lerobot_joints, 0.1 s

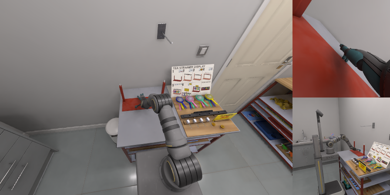R joints -7 63 6 84 27 -27 -23, 665 97 810, 34 -1 -94, 94 -2 34, 0, tips 54 80 67, 20 75 90, 4 79 95. Torso joints 581. Base. Head -8 47. Camera 23 148 1553, 67 -9 -73, -14 -99 0
{"j1.pos": -6.8, "j2.pos": 63.0, "j3.pos": 5.8, "j4.pos": 83.7, "j5.pos": 26.9, "j6.pos": -26.8, "j7.pos": -23.1, "grip.pos": 0, "thumb_x.pos": 53.9, "thumb_y.pos": 80.2, "thumb_z.pos": 66.9, "index_x.pos": 19.6, "index_y.pos": 75.5, "index_z.pos": 90.0, "middle_x.pos": 4.1, "middle_y.pos": 79.1, "middle_z.pos": 94.7, "t1.pos": 581.5, "forward.pos": 0.0, "left.pos": 0.0, "turn_left.pos": 0.0, "pan.pos": -8.0, "tilt.pos": 47.1}

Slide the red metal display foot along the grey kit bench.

{"j1.pos": -5.7, "j2.pos": 58.1, "j3.pos": 8.0, "j4.pos": 96.4, "j5.pos": 23.5, "j6.pos": -33.9, "j7.pos": -19.6, "grip.pos": 0, "thumb_x.pos": 54.0, "thumb_y.pos": 80.6, "thumb_z.pos": 66.2, "index_x.pos": 19.6, "index_y.pos": 65.4, "index_z.pos": 87.1, "middle_x.pos": 4.1, "middle_y.pos": 68.0, "middle_z.pos": 93.3, "t1.pos": 581.4, "forward.pos": -0.2, "left.pos": 0.1, "turn_left.pos": 0.0, "pan.pos": -8.0, "tilt.pos": 47.1}
